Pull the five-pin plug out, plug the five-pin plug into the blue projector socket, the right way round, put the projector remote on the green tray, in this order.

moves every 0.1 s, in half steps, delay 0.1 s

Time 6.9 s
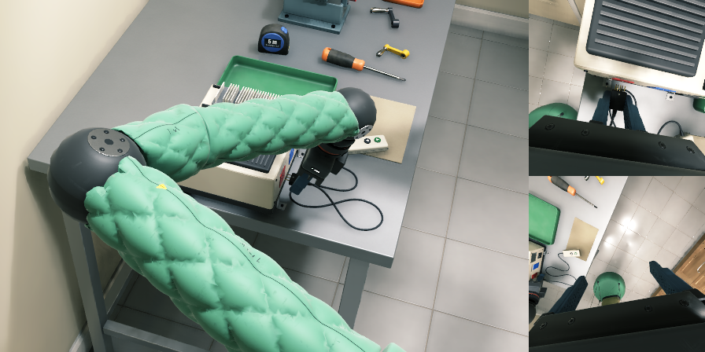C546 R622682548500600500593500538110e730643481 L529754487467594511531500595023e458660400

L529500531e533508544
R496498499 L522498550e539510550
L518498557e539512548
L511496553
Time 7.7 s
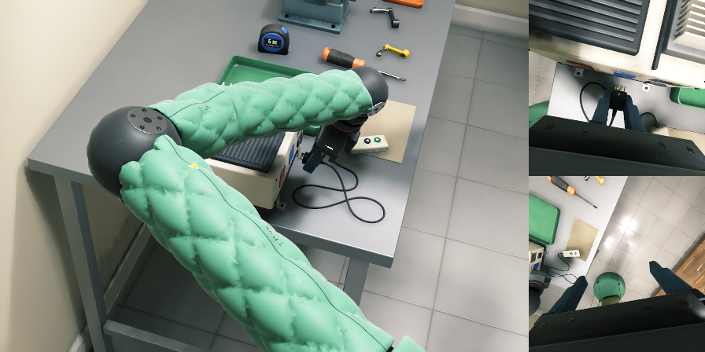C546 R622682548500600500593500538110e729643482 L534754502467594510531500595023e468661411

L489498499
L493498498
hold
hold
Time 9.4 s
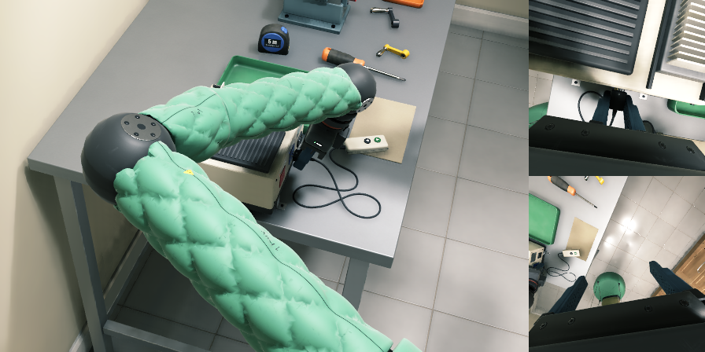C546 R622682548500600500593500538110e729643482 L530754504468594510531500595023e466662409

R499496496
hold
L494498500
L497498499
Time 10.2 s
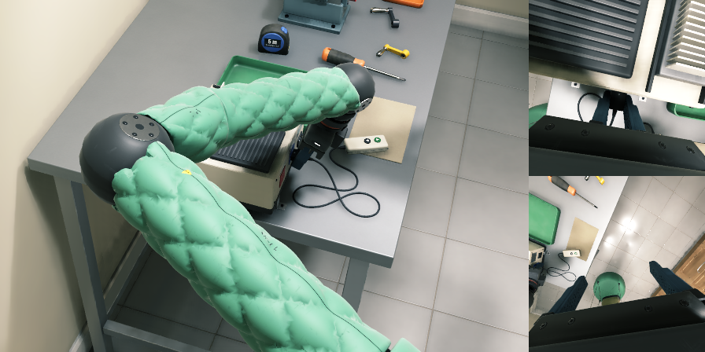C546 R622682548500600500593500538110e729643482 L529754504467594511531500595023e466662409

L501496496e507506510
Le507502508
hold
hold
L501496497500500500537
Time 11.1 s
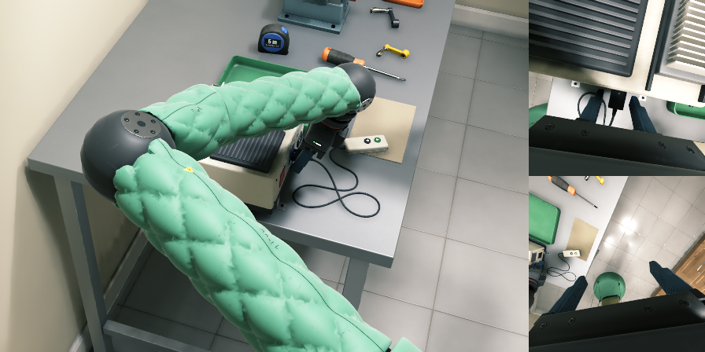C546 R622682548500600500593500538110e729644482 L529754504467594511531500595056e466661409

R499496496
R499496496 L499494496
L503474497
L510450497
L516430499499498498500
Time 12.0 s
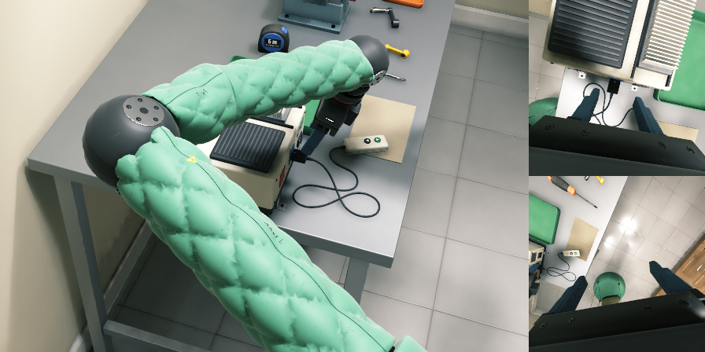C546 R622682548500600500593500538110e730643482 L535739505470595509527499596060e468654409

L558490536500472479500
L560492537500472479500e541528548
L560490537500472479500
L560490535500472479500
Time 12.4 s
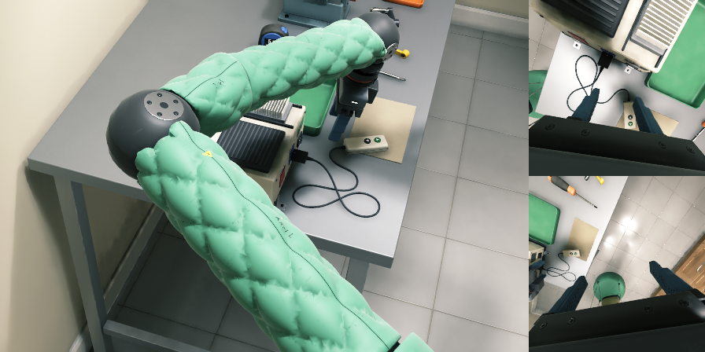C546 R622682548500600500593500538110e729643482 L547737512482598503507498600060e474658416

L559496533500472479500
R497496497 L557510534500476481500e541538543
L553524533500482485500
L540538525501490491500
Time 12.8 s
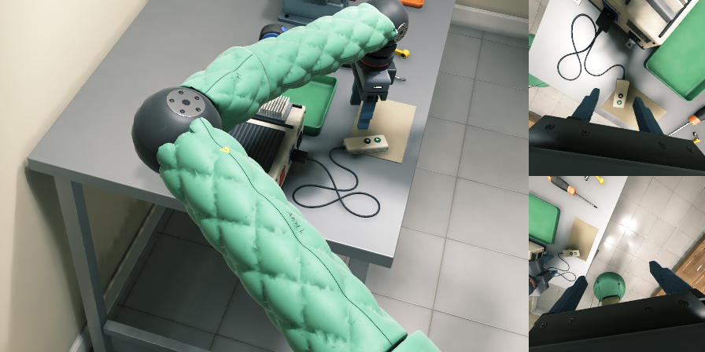C546 R622682548500600500593500538110e729643482 L559737520496600500487500599060e481663423

L526542515501496497500
L514530506
L506512500
hold
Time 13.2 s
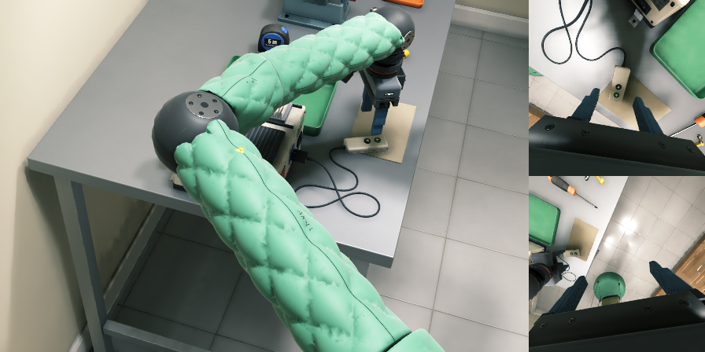C546 R622682548500600500593500538110e729643482 L566745524500600499483501599060e486668428

hold
L497522499
L497548499e513536515
R499498498 L497566499e513544515
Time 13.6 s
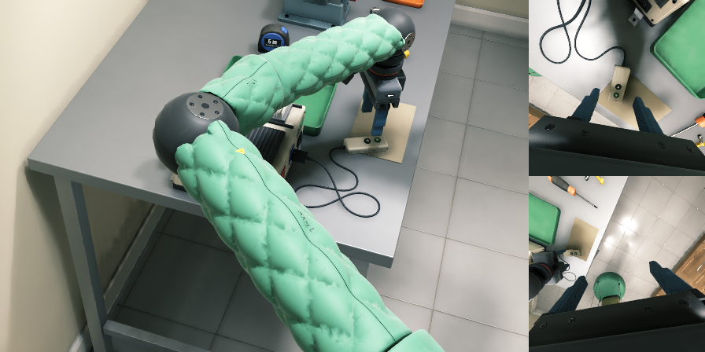C546 R622682548500600500593500538110e729643482 L566747524500600500483500599060e486669428

L498564501e513544513
L499554498e513544513
L501538496e512534511
L501518496
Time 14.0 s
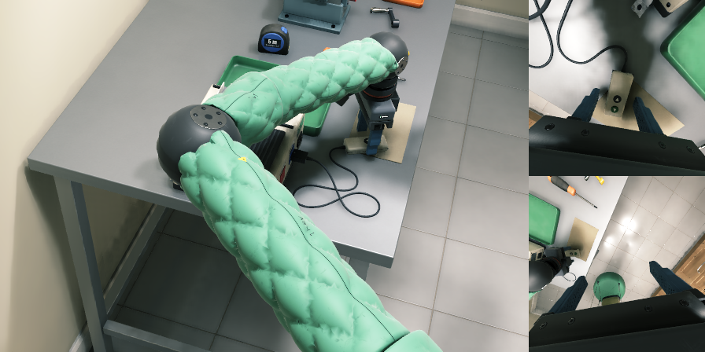C546 R622682548500600500593500538110e729643482 L565760525500600500483500599060e486676429

L499508496
hold
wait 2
L499496498500500500460
L499496498500500500460
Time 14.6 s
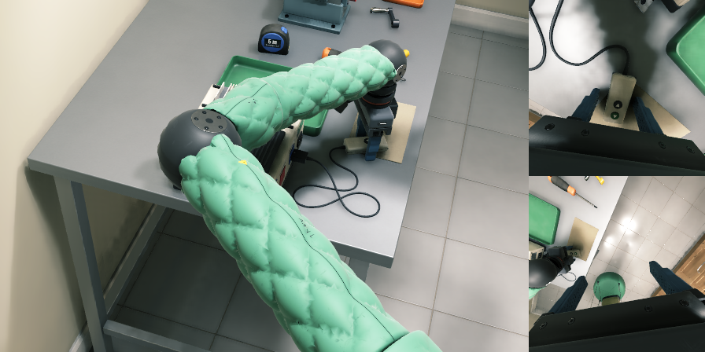C546 R622682548500600500593500538110e729643482 L565763525500600500483500599060e486678429

L501496497500500500460
L501496496502500499460
L499498496500500500490
L497498497500498500490
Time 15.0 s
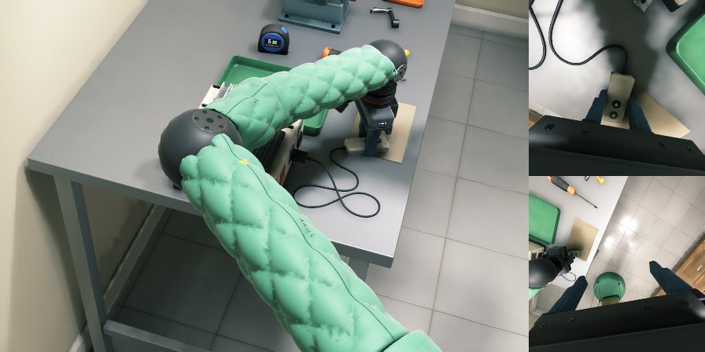C546 R622682548500600500593500538110e729643482 L566763525500600500483500599035e486677429

L497484499500500500490
L496462501
L492436507
L485422511e510476505
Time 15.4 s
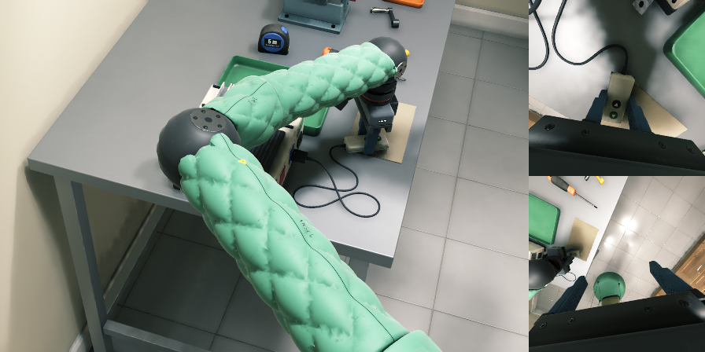C546 R622682548500600500593500538110e729643482 L565760525500600500483500599035e486676429

L466424526500494500500e509476503
L441446546500482500500e516488510
L424470564500474500500
L416488573500472500500
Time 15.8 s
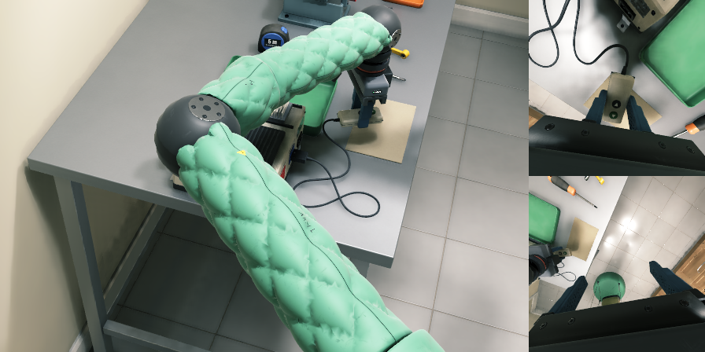C546 R622682548500600500593500538110e729643482 L559747531500600500478500597035e486670428

L416496573500474500500
L416496571503474501500e542524533
L419502568503476501500e546528531
L424514563503480501500e555536539
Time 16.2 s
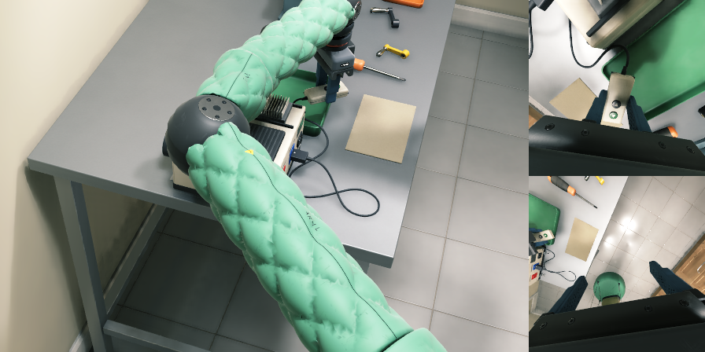C546 R622682548500600500593500538110e729643482 L542746547500600499459501591035e490672431

L438530549503486501500
L460540532
L480532515
L491516505500500500500
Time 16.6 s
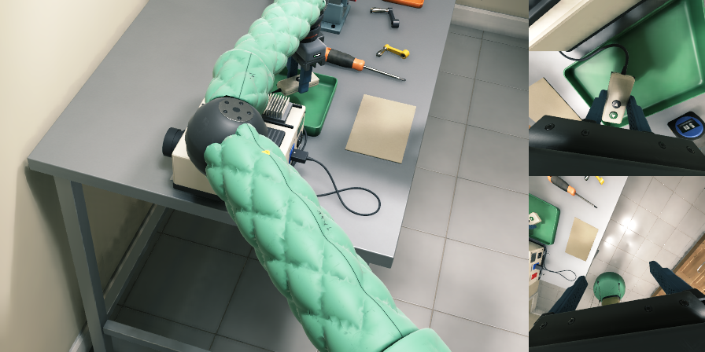C546 R622682548500600500593500538110e729644481 L530751558500600500450500587035e496678435

L496504499
hold
hold
hold
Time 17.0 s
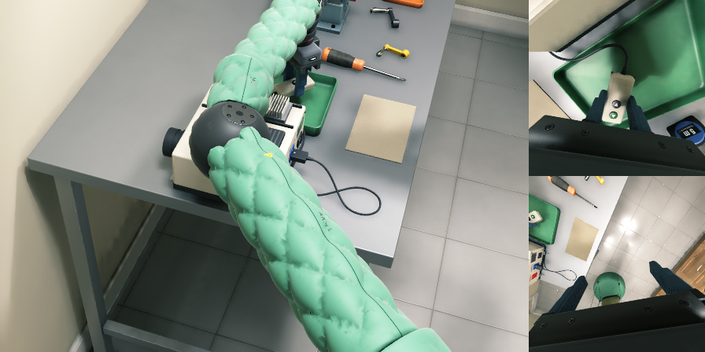C546 R622682548500600500593500538110e730644481 L528754559500600500450500586035e497680436

hold
L499510498
L499524498
L501536497
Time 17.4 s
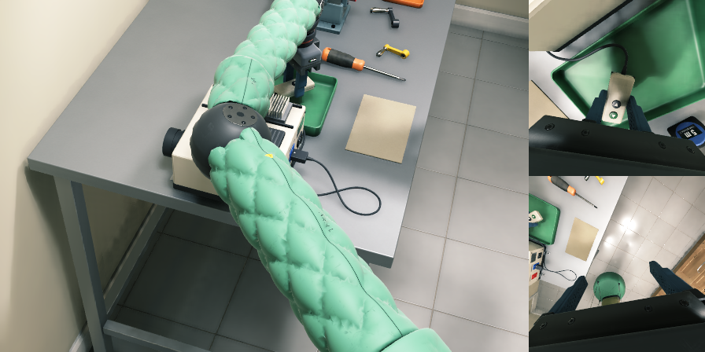C546 R622682548500600500593500538110e729644481 L528756559500600500450500587035e497680436

L499538498
L499528496
L499516496
hold
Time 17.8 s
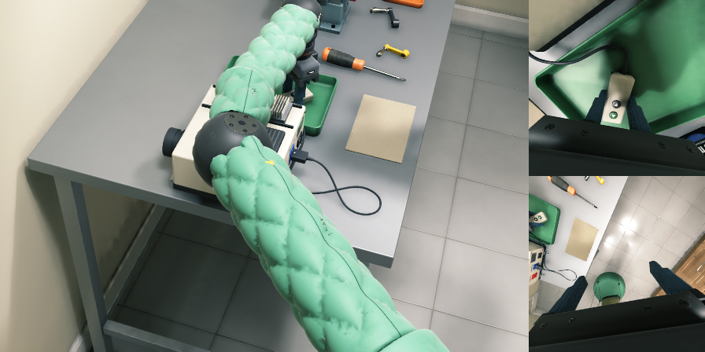C546 R622682548500600500593500538110e729644482 L528763560500600500450500587035e498685437

hold
hold
hold
L501500496502500499525
hold
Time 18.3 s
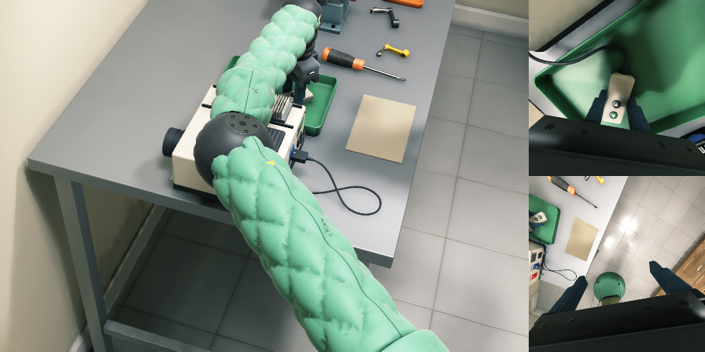C546 R622682548500600500593500538110e729644482 L528763559500600500450500587035e498685437

hold
L499498498
hold
L499496496500500500500
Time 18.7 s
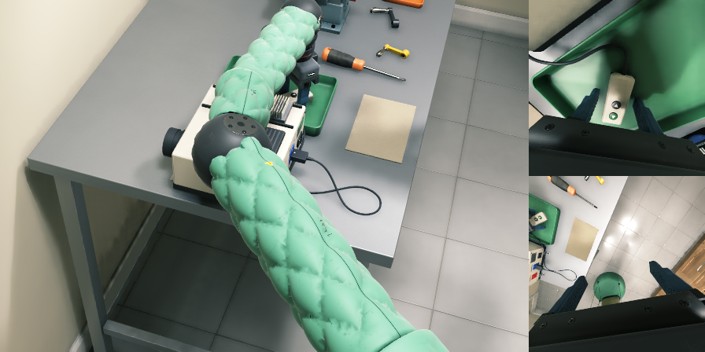C546 R622682548500600500593500538110e729644482 L528764560500600500450500587060e498685437

L499482496e526502517
L499456496
L501422497
L501404496
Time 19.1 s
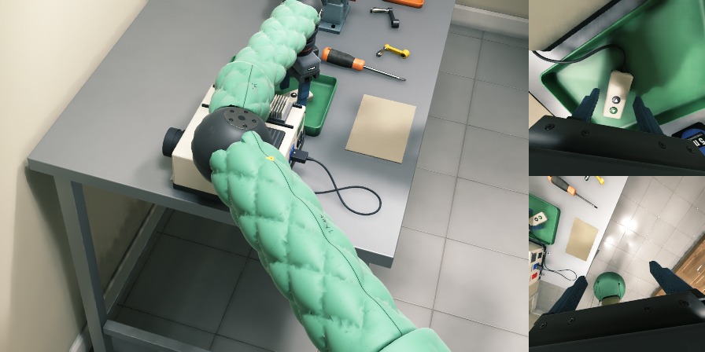C546 R622682548500600500593500538110e729643481 L528758560500600500450500587060e498682437

L506394494e523464512
L512394492e524460509
L518404492e526468510
L518420490e528478514
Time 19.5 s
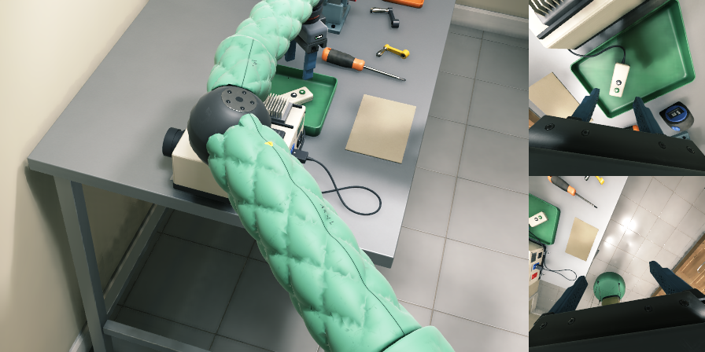C546 R622682548500600500593500538110e730643481 L530738559500600500450500587060e497672435

L512446492e528488516
L504472494e526502517
hold
hold
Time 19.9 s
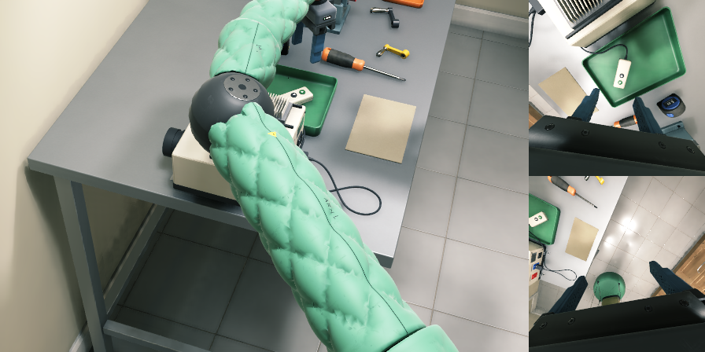C546 R622682548500600500593500538110e729643482 L533728558500600500450500587060e497666435

hold
hold
hold
hold
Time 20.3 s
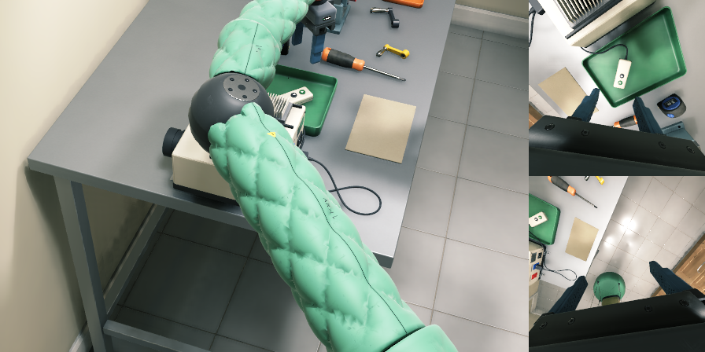C546 R622682548500600500593500538110e729643482 L533729558500600500450500587060e497666435

hold
hold
hold
hold
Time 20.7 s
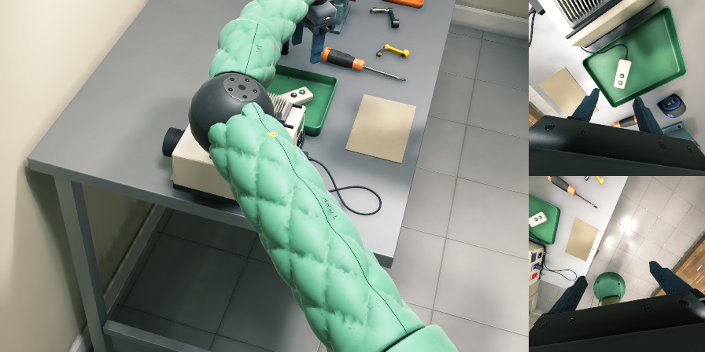C546 R622682548500600500593500538110e729643482 L533729558500600500450500587060e497666435

done
